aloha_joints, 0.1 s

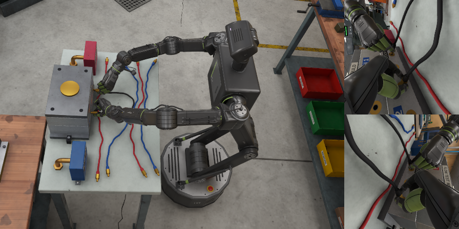R joints 51 26 -48 71 70 -45 -83, 666 -111 55, 70 -1 -72, 1 100 0, 2, tips 18 36 123, 16 61 125, 7 46 62, -10 43 55, -22 42 51. L joints 98 10 -143 63 48 11 14, 674 33 55, 67 -1 -74, 2 100 0, 3, tips 15 -34 124, 16 -59 125, 6 -46 62, -10 -44 55, -22 -42 51. Torso joints 462. Base. Camera 550 1049 1620, -15 -54 -83, -99 5 14
[1.707, 0.180, -2.492, 1.104, 0.838, 0.200, 0.240, 0.04, 0.015, -0.034, 0.124, 0.016, -0.059, 0.125, 0.006, -0.046, 0.062, -0.010, -0.044, 0.055, -0.022, -0.042, 0.051, 0.892, 0.454, -0.841, 1.239, 1.226, -0.778, -1.449, 0.02, 0.018, 0.036, 0.123, 0.016, 0.061, 0.125, 0.007, 0.046, 0.062, -0.010, 0.043, 0.055, -0.022, 0.042, 0.051, 0.462, 0.000, 0.000, 0.000]

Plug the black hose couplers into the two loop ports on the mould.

[1.706, 0.176, -2.497, 1.098, 0.839, 0.204, 0.244, 0.00, 0.018, -0.064, 0.110, 0.021, -0.031, 0.111, 0.006, -0.046, 0.063, -0.011, -0.043, 0.055, -0.022, -0.042, 0.050, 0.898, 0.448, -0.840, 1.225, 1.228, -0.776, -1.456, 0.00, 0.018, 0.069, 0.105, 0.023, 0.027, 0.107, 0.007, 0.046, 0.062, -0.010, 0.043, 0.055, -0.022, 0.042, 0.051, 0.462, 0.000, 0.000, 0.000]
